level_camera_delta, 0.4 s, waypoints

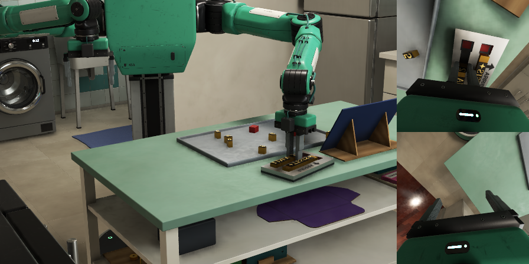R -319 351 1695, 0 100 0, 99 0 12, 110. L 260 557 1611, 0 100 0, 70 0 -72, 20. Base. Camera 1450, -1 29 96, 100 2 0

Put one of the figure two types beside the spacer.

R500500500 L496500496501500501480 B500500500
